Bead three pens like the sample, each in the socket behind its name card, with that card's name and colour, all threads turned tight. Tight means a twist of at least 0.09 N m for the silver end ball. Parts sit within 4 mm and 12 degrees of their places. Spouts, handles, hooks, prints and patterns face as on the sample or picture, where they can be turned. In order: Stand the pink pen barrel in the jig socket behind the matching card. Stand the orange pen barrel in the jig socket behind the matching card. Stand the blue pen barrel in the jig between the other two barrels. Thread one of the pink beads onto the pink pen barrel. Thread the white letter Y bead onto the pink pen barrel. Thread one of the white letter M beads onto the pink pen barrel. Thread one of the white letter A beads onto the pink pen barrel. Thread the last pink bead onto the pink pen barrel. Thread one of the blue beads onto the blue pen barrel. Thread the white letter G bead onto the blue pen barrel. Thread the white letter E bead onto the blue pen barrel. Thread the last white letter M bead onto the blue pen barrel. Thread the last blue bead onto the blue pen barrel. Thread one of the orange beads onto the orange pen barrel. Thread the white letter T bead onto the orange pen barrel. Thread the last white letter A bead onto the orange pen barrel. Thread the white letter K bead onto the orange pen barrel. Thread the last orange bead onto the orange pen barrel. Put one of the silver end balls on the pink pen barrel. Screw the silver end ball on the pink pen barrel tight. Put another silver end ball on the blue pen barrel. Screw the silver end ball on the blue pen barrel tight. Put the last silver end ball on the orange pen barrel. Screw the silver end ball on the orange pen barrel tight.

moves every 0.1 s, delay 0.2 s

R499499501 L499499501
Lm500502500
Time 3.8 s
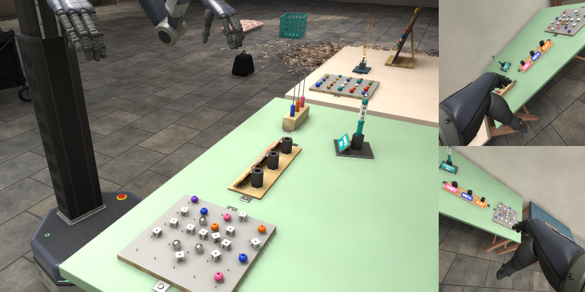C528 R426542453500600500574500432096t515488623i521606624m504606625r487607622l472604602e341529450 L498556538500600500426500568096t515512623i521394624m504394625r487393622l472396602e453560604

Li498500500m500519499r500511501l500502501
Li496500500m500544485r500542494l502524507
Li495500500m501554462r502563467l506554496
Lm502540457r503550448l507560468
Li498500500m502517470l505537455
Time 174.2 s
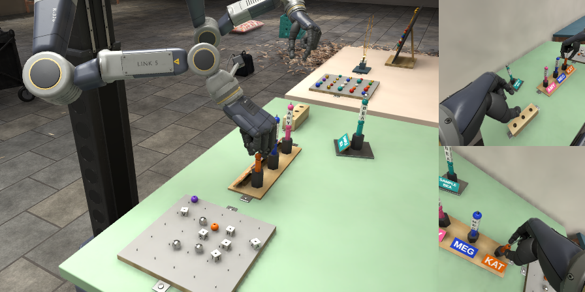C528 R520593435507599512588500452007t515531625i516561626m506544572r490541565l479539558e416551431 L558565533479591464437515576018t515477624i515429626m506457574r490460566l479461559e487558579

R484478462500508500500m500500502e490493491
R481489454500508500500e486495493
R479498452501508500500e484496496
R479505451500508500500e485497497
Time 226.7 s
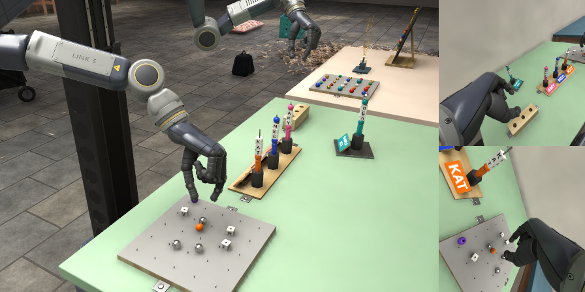C528 R490599395497589455600499491011t515528625i515566626m506544574r490540566l479539559e392529412 L558564533479591464437515576018t515477624i515429626m506457574r490460566l479461559e487558579

R498511500
R499504501
hold
hold
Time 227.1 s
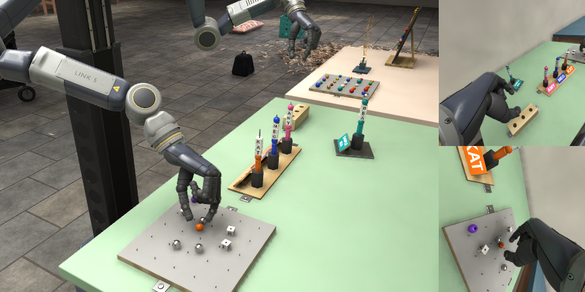C528 R489606394497586449600500494011t515528625i515566626m506544574r490540566l479539559e391534416 L558565533479591464437515576018t515477624i515429626m506457574r490460566l479461559e487558579

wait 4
R500499500
hold
hold
R499499501
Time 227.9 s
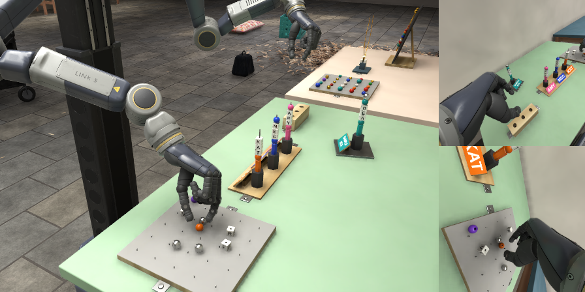C528 R489606394497586449600500494011t515528625i515566626m506544574r490540566l479539559e391535417 L558564533479591464437515576018t515477624i515429626m506457574r490460566l479461559e487558579

R499500501
R499504501
R499509501
R500510501
R500510501
R499507501
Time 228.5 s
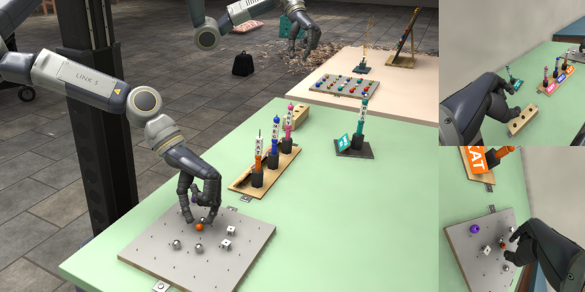C528 R489609394497586449600500494011t515528625i515566626m506544574r490540566l479539559e391536418 L558564533479591464437515576018t515477624i515429626m506457574r490460566l479461559e487558579

R499504501
R499502500
hold
hold
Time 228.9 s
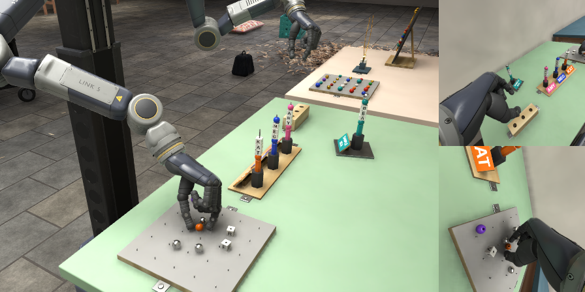C528 R489612394497586449600500494011t515528625i515566626m506544574r490540566l479539559e392538419 L558564533479591464437515576018t515477624i515429626m506457574r490460566l479461559e487558579

R499500502
hold
hold
hold
Rt501500500i500500499
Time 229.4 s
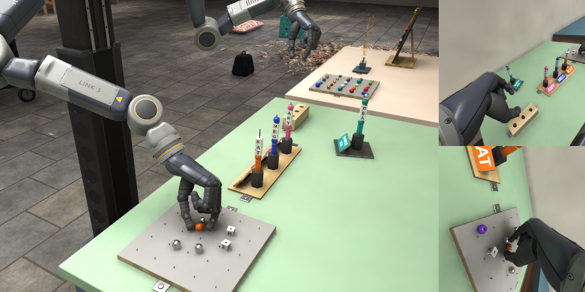C528 R489612394497586449600500494011t514528625i515566626m506544574r490540566l479539559e392538419 L558564533479591464437515576018t515477624i515429626m506457574r490460566l479461559e487558579

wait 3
Rt501505500i500498501
Ri500497501
Rt500506500i500496500
Rt501505500i501493500
Rt500505500i501493500
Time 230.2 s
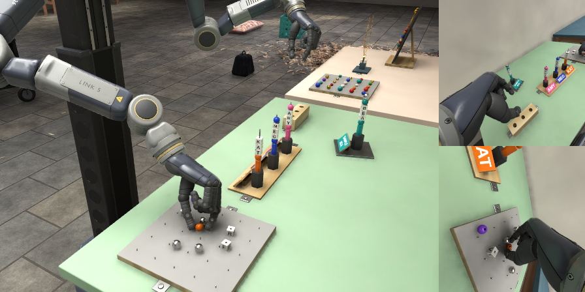C528 R489612394497586449600500494006t515533625i515563626m506544574r490540566l479539559e392538419 L558564533479591464437515576018t515477624i515429626m506457574r490460566l479461559e487558579

Rt500501499i500498499
Rt500502499i500498499m500500499
Rr500500499l500500499
hold
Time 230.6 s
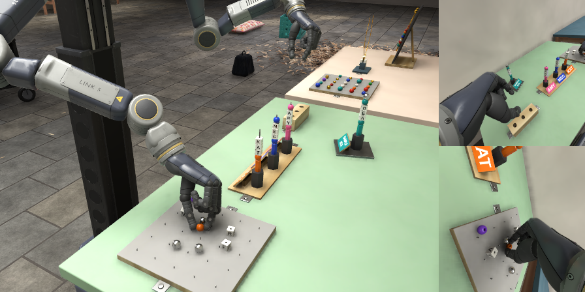C528 R489612394497586449600500494004t515534625i515561626m506544574r490540566l479539559e392538419 L558565533479591464437515576018t515477624i515429626m506457574r490460566l479461559e487558579

Rm500499499
hold
R499499500
R499496500
R499491501
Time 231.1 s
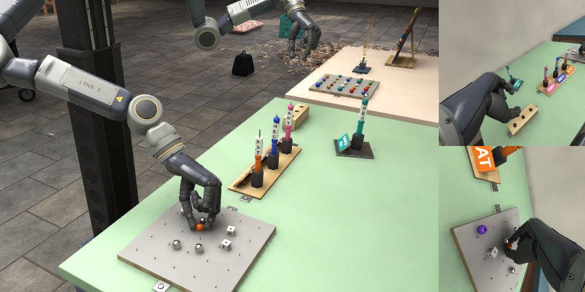C528 R489612394497586449600500494003t515534625i515561626m506543573r490540565l478539559e392538419 L558564533479591464437515576018t515477624i515429626m506457574r490460566l479461559e487558579

R500483501502502500500
R502475502506504500500
R508467508511506500500e509477478
R514462515514508500500e514477477
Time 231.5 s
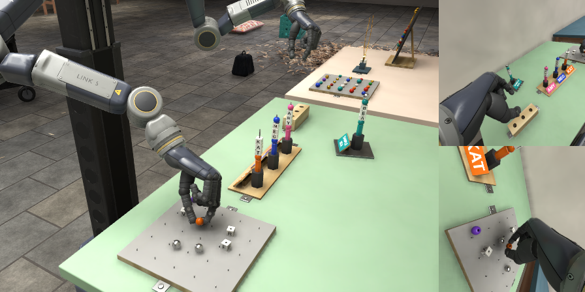C528 R489607394496587451600500492003t515534625i515561626m506543573r490540565l478539559e391536418 L558564533479591464437515576018t515477624i515429626m506457574r490460566l479461559e487558579

R519463522516508500500
R522467526516509500500
R525472529516509500500
R526476531516509499500
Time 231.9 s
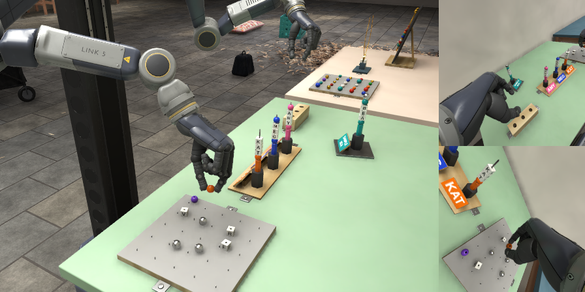C528 R497590404491596474598504479003t515534625i515561626m506543573r490540565l478539559e399527408 L558565533479591464437515576018t515477624i515429626m506457574r490460566l479461559e487558579

R527478532516509499500e531501497
R527481533516509500500e533500498
R527482532516509500500e533501500
R526484531516508499500e530502502
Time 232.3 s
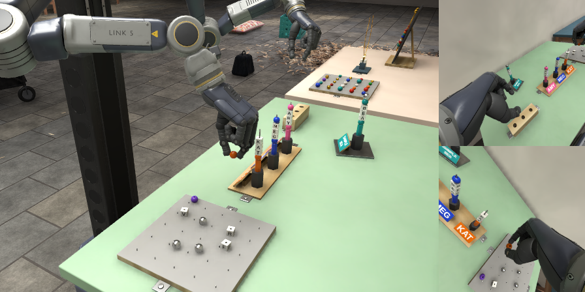C528 R507582417490599496595509469003t515534625i515561626m506543573r490540565l478539559e409527407 L558564533479591464437515576018t515477624i515429626m506457574r490460566l479461559e487558579

R522487526513507499500
R515491519509505499500
R508495511505503499500
R503498505503502500500
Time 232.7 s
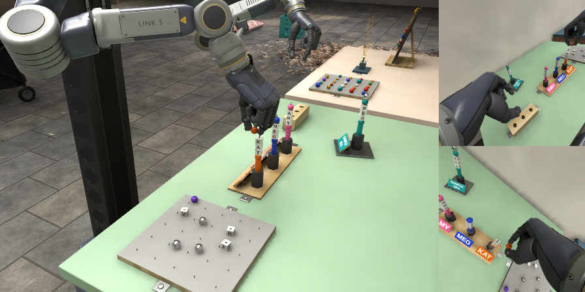C528 R518576430491598519591516461003t515534625i515561626m506543573r490540565l478539559e422528408 L558565533479591464437515576018t515477624i515429626m506457574r490460566l479461559e487558579

hold
hold
R499499500
hold
hold
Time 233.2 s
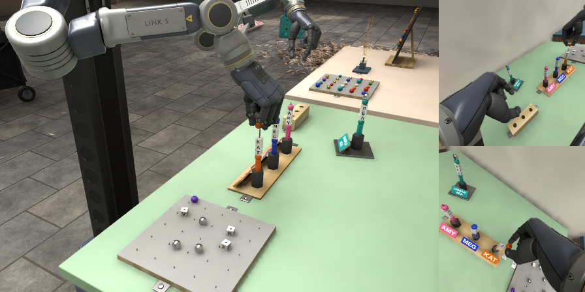C528 R520575432491597523590518460003t515534625i515561626m506543573r490540565l478539559e425529409 L558564533479591464437515576018t515477624i515429626m506457574r490460566l479461559e487558579

R500500504
R502501507
R502502507
R501503504
R500504502
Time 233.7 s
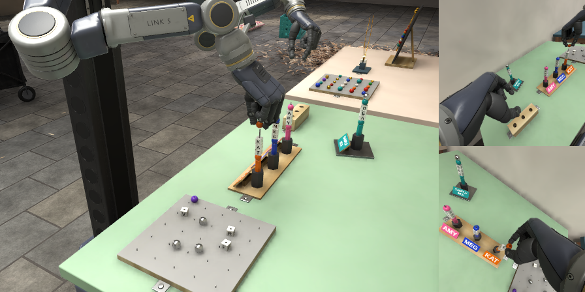C528 R520575434491597523590518460003t515534625i515561626m506543573r490540565l478539559e425529409 L558564533479591464437515576018t515477624i515429626m506457574r490460566l479461559e487558579

R499505501
R499506500
R499507500
R499508500
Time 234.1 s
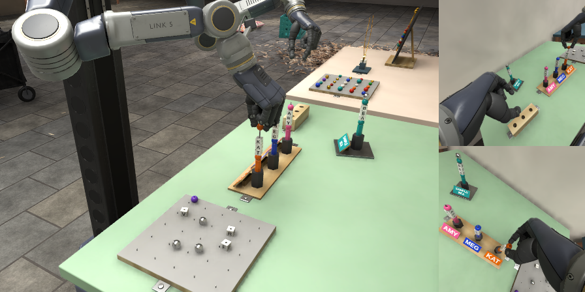C528 R521577435491597523590518460003t515534625i515561626m506543573r490540565l478539559e426530410 L558565533479591464437515576018t515477624i515429626m506457574r490460566l479461559e487558579

R499508500
R499506500
R499504500
hold
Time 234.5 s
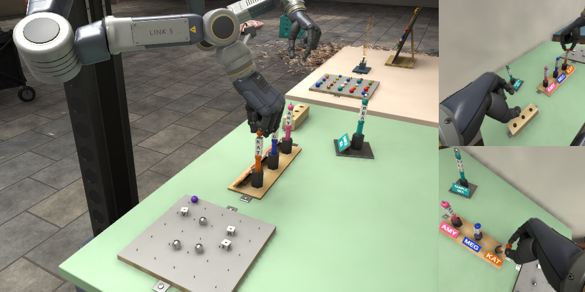C528 R521581435491597523590518460003t515534625i515561626m506543573r490540565l478539559e426531411 L558565533479591464437515576018t515477624i515429626m506457574r490460566l479461559e487558579

hold
R499500501
hold
hold
hold
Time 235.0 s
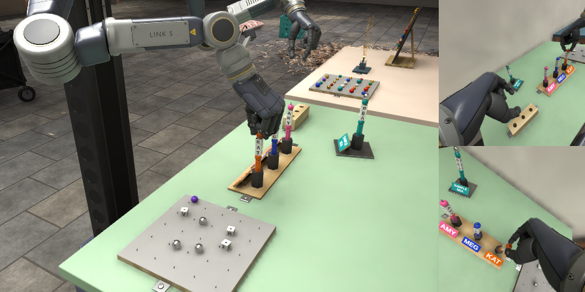C528 R521582435491597523590518460003t515534625i515561626m506543573r490540565l478539559e425532411 L558565533479591464437515576018t515477624i515429626m506457574r490460566l479461559e487558579

R499499500500499500500t500501500i500499500
R499499500500498500500t500501500i500499500e501496497
R499497500t500498500i500502500e501495497
R498494500500501500500t500497500i500503500
R499489500500502500500t500496500i499504500
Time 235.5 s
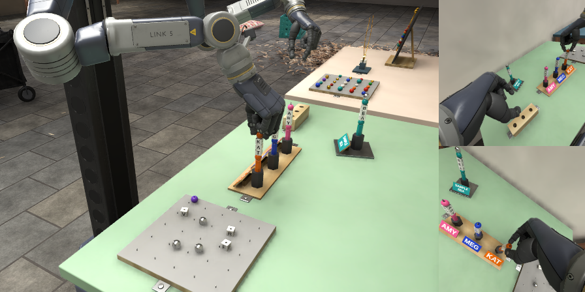C528 R521582435491597523590518461003t515534625i515561626m506543573r490540565l478539559e425531411 L558565533479591464437515576018t515477624i515429626m506457574r490460566l479461559e487558579

R499486500t500492500i499508500
R499484501m500500501r500500501l500500501
R499483501i500505499
R499483501m500500501
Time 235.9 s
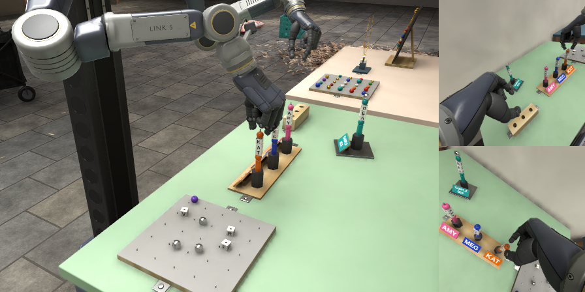C528 R521577435491597523590518460013t514527625i515567626m506543573r490540565l478539559e426529410 L558565533479591464437515576018t515477624i515429626m506457574r490460566l479461559e487558579

R499486501
R499492500
hold
Rl501500500
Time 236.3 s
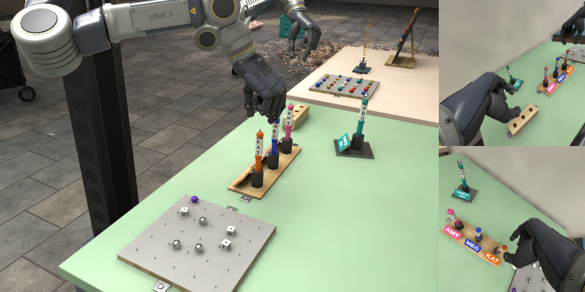C528 R521571435491597523590518460017t514524625i515570625m506543574r490540566l478539559e427528409 L558565533479591464437515576018t515477624i515429626m506457574r490460566l479461559e487558579

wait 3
Rt501498500i500502501m500500501
Rt500491501i501510502m499501512
Rt500479502i503522502m498512533
Rt500470499i506528499m498542546
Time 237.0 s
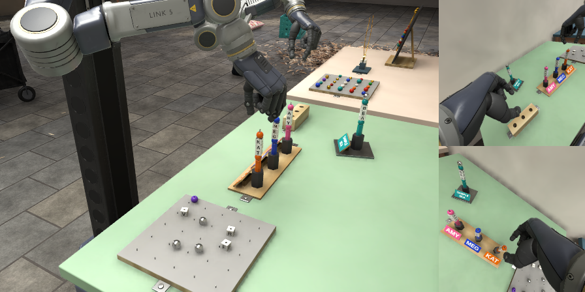C528 R521571435491597523590518460018t515524625i515571625m506543574r490540566l479539559e427527408 L558565533479591464437515576018t515477624i515429626m506457574r490460566l479461559e487558579

Rt501474497i504523497m500554537
Ri506513497m502548516
Rt500493498m502527502
Rm501511499
